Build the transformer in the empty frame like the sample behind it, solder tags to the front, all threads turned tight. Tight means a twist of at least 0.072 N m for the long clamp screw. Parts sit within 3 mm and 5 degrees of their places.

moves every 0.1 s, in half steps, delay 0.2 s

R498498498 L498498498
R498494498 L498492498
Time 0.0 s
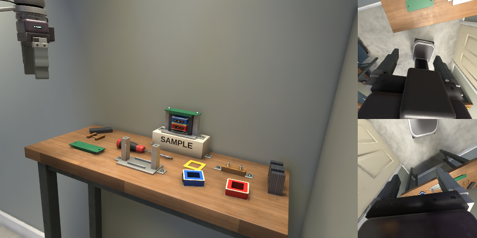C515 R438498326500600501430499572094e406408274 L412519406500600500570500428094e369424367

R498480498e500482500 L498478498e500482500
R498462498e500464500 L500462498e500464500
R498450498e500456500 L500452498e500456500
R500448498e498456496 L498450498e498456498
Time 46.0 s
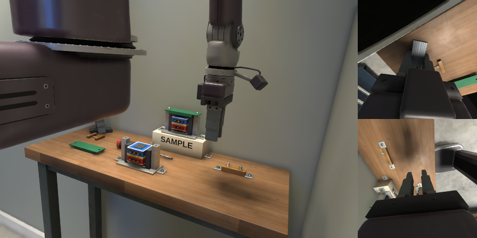C515 R526546387500600500459500409024e512424366 L431578476511599508547502412032e412466431

R500498498
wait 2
L500490498
L500482498
L502470494500504500500
L505456490500508500500
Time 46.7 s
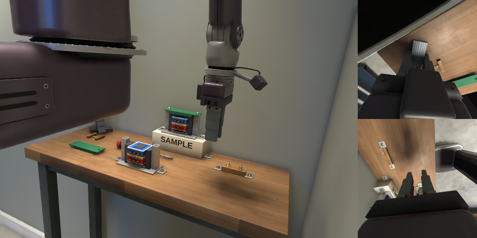C515 R526546387500600500459500409024e512424366 L431577476511599508547502412032e412464431

L514444479500512500500
L523438466498518500500
L534438451498524500500
L545444438498530500500
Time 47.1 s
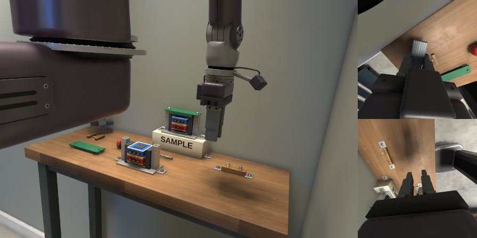C515 R526546387500600500459500409024e512424366 L434566472512599507538502408032e414454428

L556456423498532498500
L561470413496532498500
L565480408496532498500
L567486408498534498500
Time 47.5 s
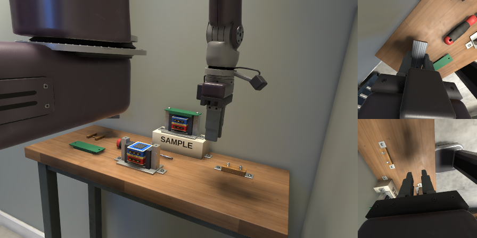C515 R526546387500600500459500409024e512424366 L445557457513599503517501401032e421443420

L569490406498534498500
L569490404498534496500
L567490404498534496500
L565490406498532496500
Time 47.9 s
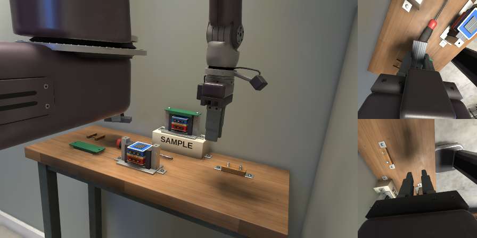C515 R526546387500600500459500409024e512424366 L460555437514599499492500400032e430438410

L563496413498530496500
L558502419498530496500
L549504432498526494500
L538504447498520496500
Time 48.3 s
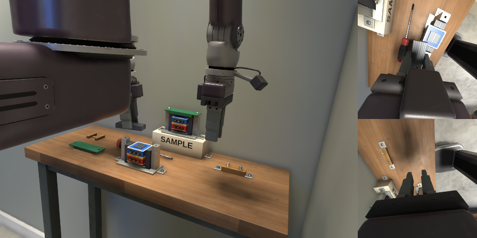C515 R526546387500600500459500409024e512424366 L473555419515599495469500405032e439437400

L525506464500512498500
L516508477500508498500
L507504487
hold
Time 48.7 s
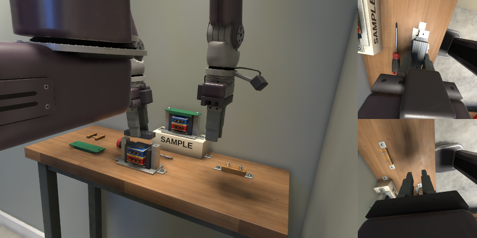C515 R526546387500600500459500409024e512424366 L480557410516598493460500409032e443439395

hold
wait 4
L496498498
hold
L496498500
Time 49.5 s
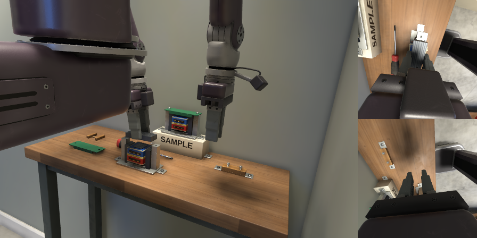C515 R526546387500600500459500409024e512424366 L480557410517598492459500409032e444440395

hold
hold
L498502498
L500508496
L498510496
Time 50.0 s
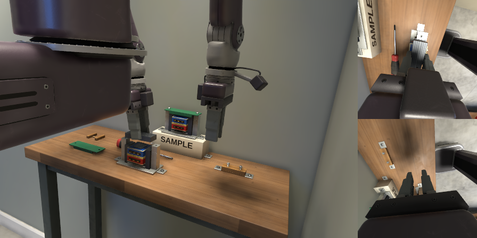C515 R526546387500600500459500409024e512424366 L480557410517598492459500409032e444440395

L498506498
L496500500
L494498502
L496500500502500502500
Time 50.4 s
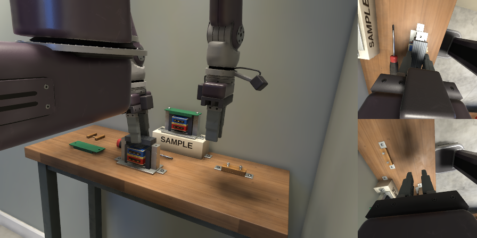C515 R526546387500600500459500409024e512424366 L480560410517598492459500409032e444442396

L498504500504502506500
L498506498504502506500
L498508498502500504500
L498508498
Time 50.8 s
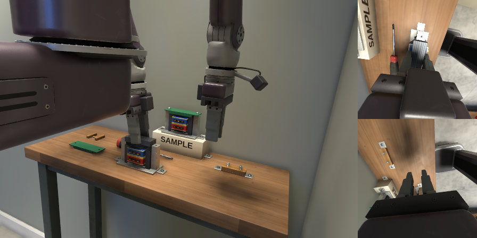C515 R526546387500600500459500409024e512424366 L480561410514599494458500409032e446443395

L498506498
L498502498
hold
hold
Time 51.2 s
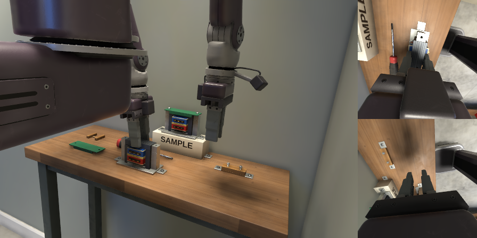C515 R526546387500600500459500409024e512424366 L480563410513599495459500409032e447444395

L498502498500500500514
hold
hold
hold
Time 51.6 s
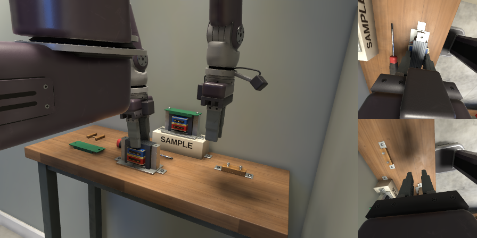C515 R526546387500600500459500409024e512424366 L480563410513599495459501409046e447444395

hold
hold
L490492503500500502512
L481486508
L465486515500500502500
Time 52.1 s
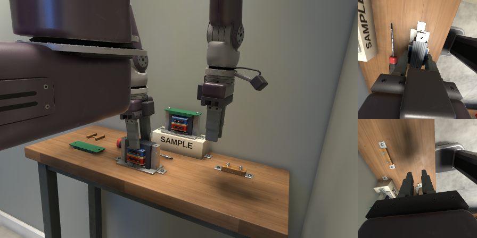C515 R526546387500600500459500409024e512424366 L480563410512599495459500409058e447444396

L452492522502500504500
L434498529502500506500
L419502537503500508500
L407512542505500510500
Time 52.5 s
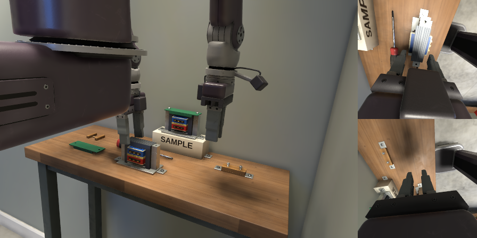C515 R526546387500600500459500409024e512424366 L470561415509599496459500409058e442441399

L401524546505500510500
L401528544505500510500
L403526544505500510500
L417524537505500508500
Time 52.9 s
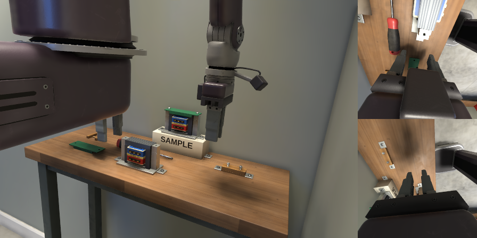C515 R526546387500600500459500409024e512424366 L450566425503600498459500409058e433443408

L432520530502498506500
L450514522502500506500
L465508515
L483502507502500502500
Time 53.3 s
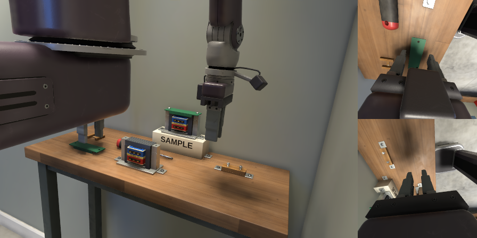C515 R526546387500600500459500409024e512424366 L435570432499600500459500409058e426446415

hold
hold
hold
hold
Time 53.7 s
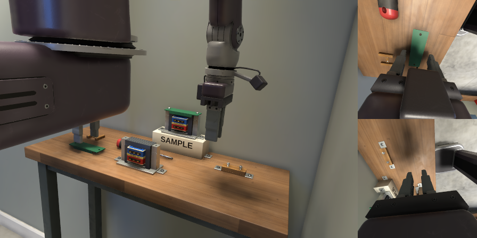C515 R526546387500600500459500409024e512424366 L433571433498600501459500409058e424446416

hold
L498518500
L498536500
L498540500
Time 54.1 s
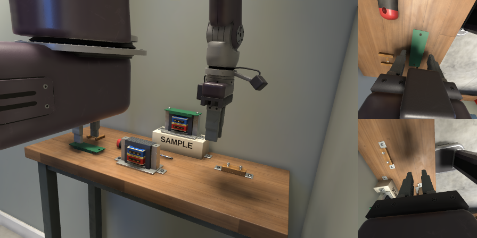C515 R526546387500600500459500409024e512424366 L433572433498600501459500409058e425448416

L500530500500498500473
L498516498
hold
hold
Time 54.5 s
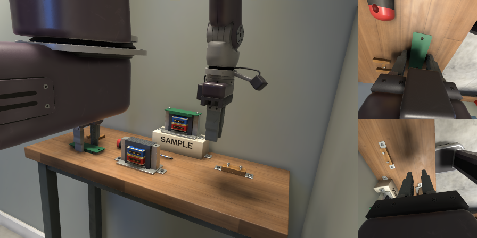C515 R526546387500600500459500409024e512424366 L433579433498600500460499409038e426454418

hold
hold
L500494498
L500486498
L502470496
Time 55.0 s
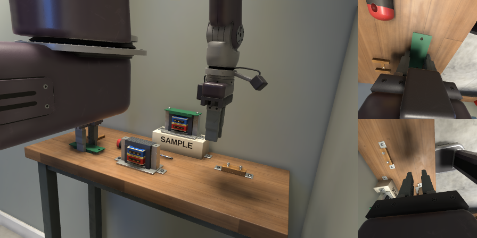C515 R526546387500600500459500409024e512424366 L433579433498600501460500408039e426454418

L508458495
L519446490
L533440483
L548440474
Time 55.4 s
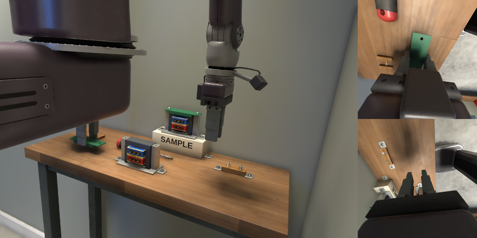C515 R526546387500600500459500409024e512424366 L435570432498600501460500409039e426446415

L564444467
L579456460
Re505498508 L588468453e526488472
L594478450498502496500
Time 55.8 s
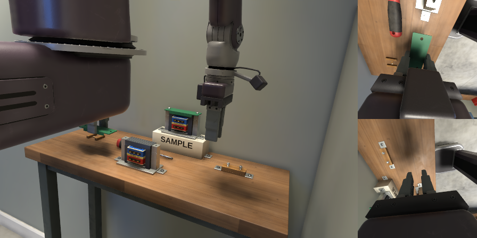C515 R526546387500600500459500409024e512424366 L448559425497600501460500408039e433437405

L598486450
L594494452500500498500
L585498455
L571502462
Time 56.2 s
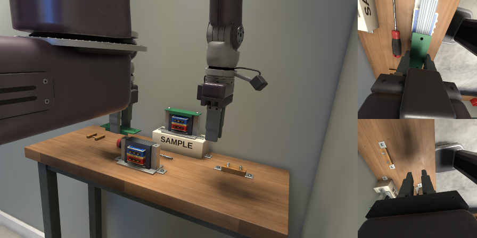C515 R526546387500600500459500409024e512423367 L469556415498600501459500409039e443437396

L556506471
L537508481
L523508488
L511504493
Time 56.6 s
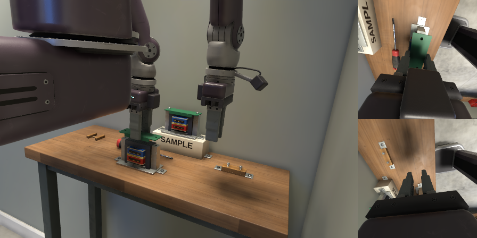C515 R526546387500600500459500409024e512423367 L481557409498600500459500409039e450441391

L502500498500500498500
hold
hold
hold
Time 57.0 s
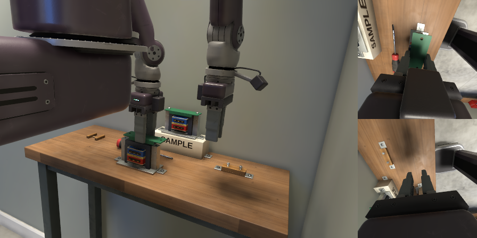C515 R526546387500600500459500409024e512423367 L483558408499600500459500409039e451442390

L490502503
L484506505502500500500
L484508505
L486508505
L490510503
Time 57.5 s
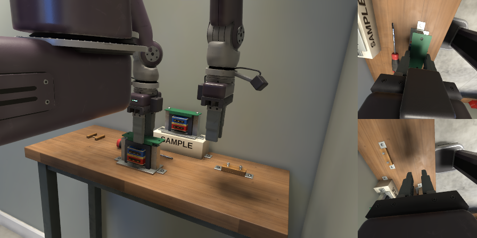C515 R526546387500600500459500409024e512423367 L481559409499600501459500409039e450443391

L494510500
hold
hold
hold
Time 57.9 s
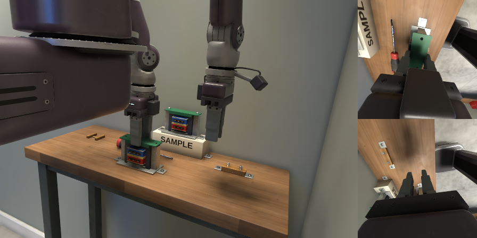C515 R526546387500600500459500409024e512423367 L480562410499600501459500409039e450444392

L496500498500502500514
hold
L498500498500500500500
hold
hold
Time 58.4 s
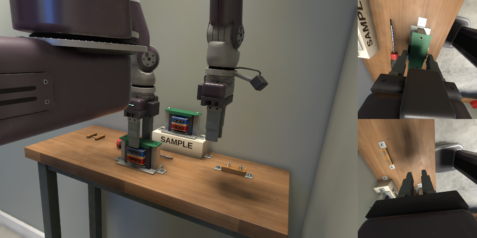C515 R526546387500600500459500409024e512423367 L480562410499600501459500409053e450444392

hold
R502504506500498500500e500500498 L494486500e502486504
R509512515 L490474503
R516522527500496500500 L480464506
R523530536500492500500 L469458511
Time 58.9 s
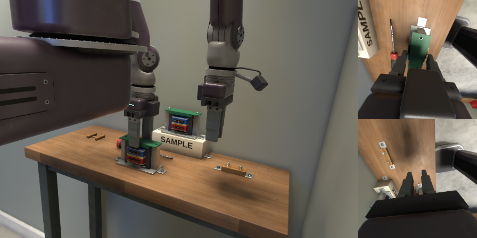C515 R527547388500600500459500409024e513425367 L479560410499600501459500409053e450442392

R530540546500490500500 L453454518
R536548553500490500500 L438456523500500500490
R541552557502490498500 L422464528
R539550557502490498500 L412476533
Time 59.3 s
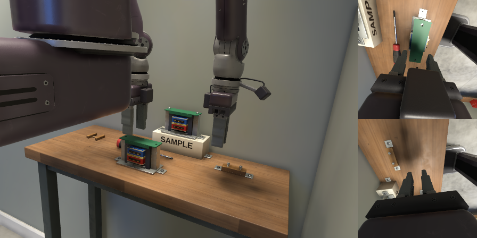C515 R533555396499600499465499406024e517436374 L472551413500600501459501409051e443432394

R534542549502490498500 L407486536
R527534540502492498500 L403490536
R518524529502494498500 L403492536498500500500
R512516519 L400496534
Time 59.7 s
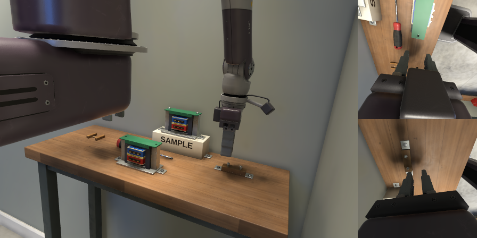C515 R541565408499600499472499404024e521449379 L454547420500600501459501409043e431426399

R505506510 L402496534
R500500502 L408496533
L422496530
L436496523
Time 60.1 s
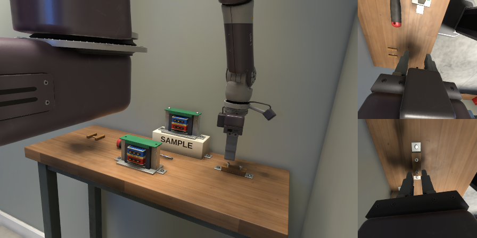C515 R543569412500600500474500404024e521453380 L433546428500600500459500409043e418424406

R500498498 L453496516
L467498511
L482498505
hold
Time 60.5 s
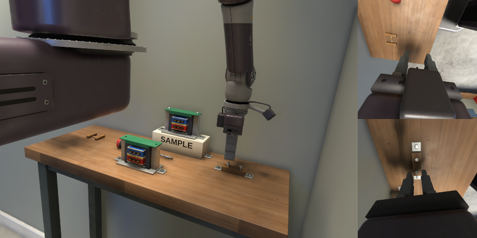C515 R543569412500600500474500404024e521453380 L421545433500600500459500409043e411424409

hold
hold
hold
R498512500
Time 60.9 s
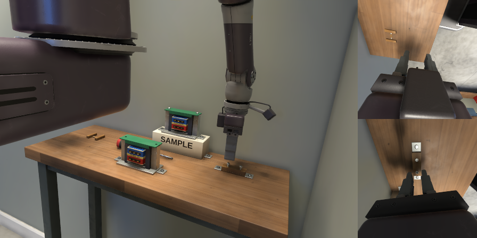C515 R543569412500600500474500404024e521453380 L420545434500600500459500409043e410424409

R496526502
R498528500
R498520498
R500510498
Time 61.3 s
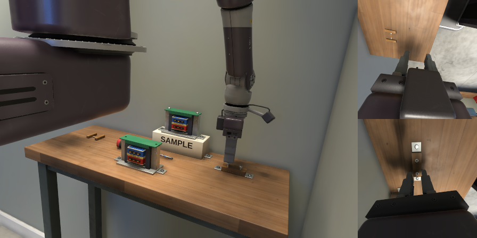C515 R543572412500600500474500404024e522457381 L420545434500600500459500409043e411424409

R498502498500500500476
hold
hold
hold
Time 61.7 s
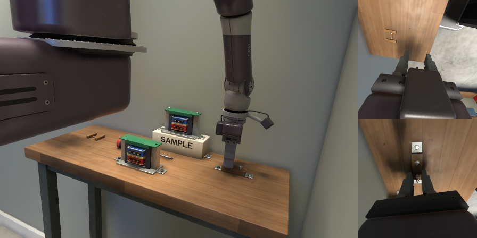C515 R543575412500600500474500404009e522458381 L420545434500600500459500409043e411424409

hold
hold
R500484498
R498470498500498500500
R486464499500492500500
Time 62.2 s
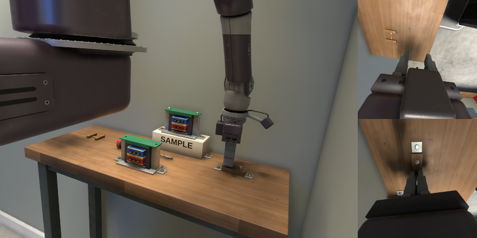C515 R543573412500600500474500404008e522457381 L420545434499600500459500409043e411424409

R474460500500486500500
R458456501500476500500
R442456503500468502500
R426464502500456502500
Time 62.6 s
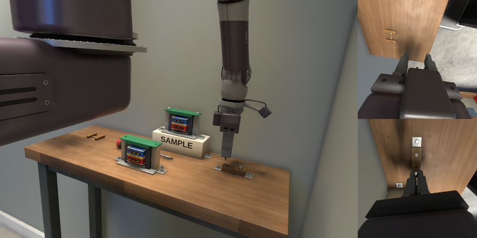C515 R538565412501600500484500401008e518449381 L420545434499600500459500409043e411424409

R412474503498448502500
R404478504498444500500
R402478506500440500500
R402478506500440502500
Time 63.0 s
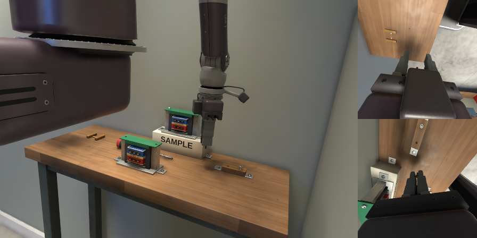C515 R520559413501600500520500402008e507441383 L420545434499600500459500409043e411424409

R402478504500440502500
R402478504500440502500
R402480504500440502500
R402480504498440502500
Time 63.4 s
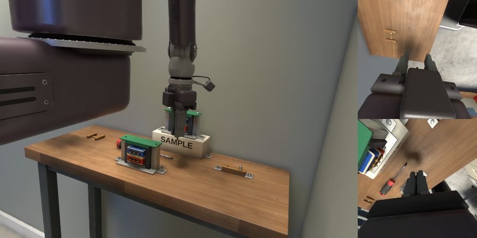C515 R499554414501600500561500421008e492435384 L420545434499600500459500409043e411424409

R402482504498440502500
R410492503500444502500
R422502504500448502500
R438508503500458502500
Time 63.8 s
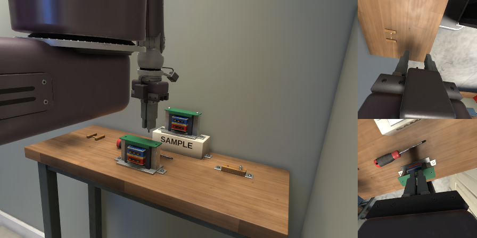C515 R481551415501600500586499450008e481432384 L420545434499600500459500409043e411424409

R452512502500468502500
R470514500500478502500
R484514497500486502500
hold
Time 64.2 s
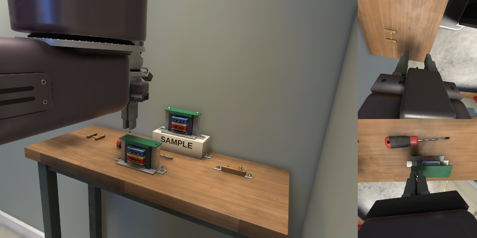C515 R468554416500600500598499478008e471434385 L420545434500600500459500409043e411424409

R500502498
hold
hold
hold
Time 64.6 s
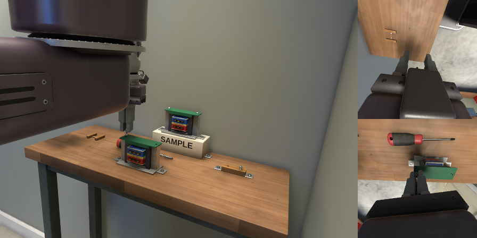C515 R467555416500600500598500480008e471435385 L420545434500600500459500409043e411424409

R498500496
R496502496
R498506498
R500506498
R500506498
R500506498
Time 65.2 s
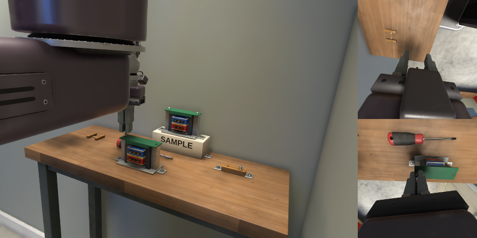C515 R467556416500600500598500480008e470436386 L420545434500600500459500409043e411424409

R502508498
R502510496
R502510496
R500508496
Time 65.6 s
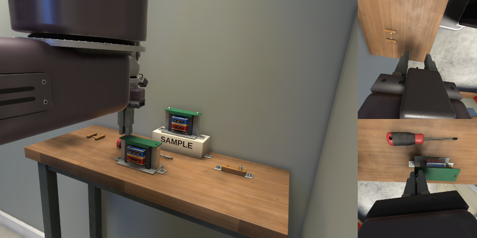C515 R467558416500600500598500480008e470438387 L420545434500600500459500409043e411424409

R500504498
hold
hold
R502500498500548500500
